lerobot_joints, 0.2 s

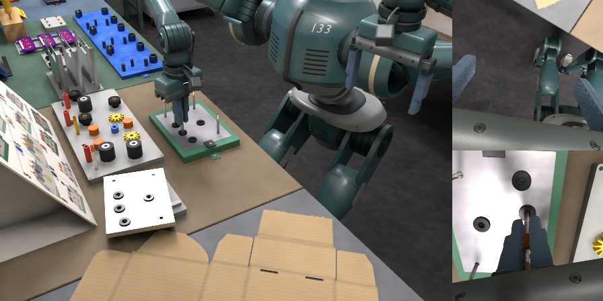R joints 123 35 -119 115 -69 72 -20, 394 -131 67, 0 0 -100, 100 0 0, 6. L joints 156 66 -115 111 -52 115 -133, 308 319 284, 0 0 -100, 0 -100 0, 110. Torso joints 254. Base. Camera 970 606 657, -57 -57 -60, -71 70 0
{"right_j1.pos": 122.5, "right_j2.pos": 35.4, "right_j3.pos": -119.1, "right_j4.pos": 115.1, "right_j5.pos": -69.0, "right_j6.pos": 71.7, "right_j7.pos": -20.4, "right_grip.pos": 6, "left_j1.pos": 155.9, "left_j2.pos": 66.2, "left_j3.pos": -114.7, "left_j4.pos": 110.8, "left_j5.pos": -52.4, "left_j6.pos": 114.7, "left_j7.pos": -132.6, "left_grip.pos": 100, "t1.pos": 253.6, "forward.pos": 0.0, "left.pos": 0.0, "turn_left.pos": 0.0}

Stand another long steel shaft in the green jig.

{"right_j1.pos": 122.8, "right_j2.pos": 34.8, "right_j3.pos": -120.8, "right_j4.pos": 115.2, "right_j5.pos": -69.0, "right_j6.pos": 70.1, "right_j7.pos": -20.5, "right_grip.pos": 0, "left_j1.pos": 155.8, "left_j2.pos": 66.1, "left_j3.pos": -114.7, "left_j4.pos": 110.7, "left_j5.pos": -52.5, "left_j6.pos": 114.7, "left_j7.pos": -132.6, "left_grip.pos": 100, "t1.pos": 253.8, "forward.pos": -0.1, "left.pos": 0.0, "turn_left.pos": 0.0}
